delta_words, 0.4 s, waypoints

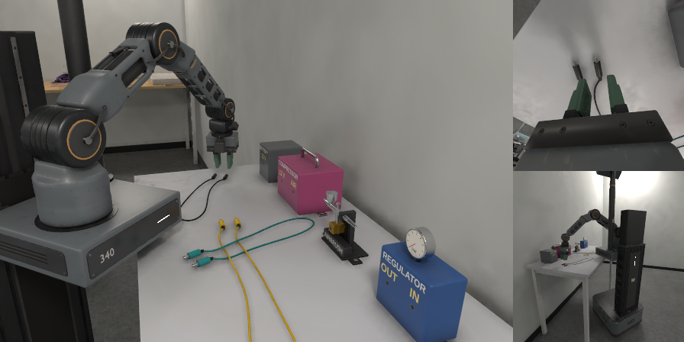R -108 408 1258, 3 99 14, 99 0 -16, 29. Base. Camera 469, 0 33 94, 100 0 0

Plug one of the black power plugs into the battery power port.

R down 43 near 1 B500500500
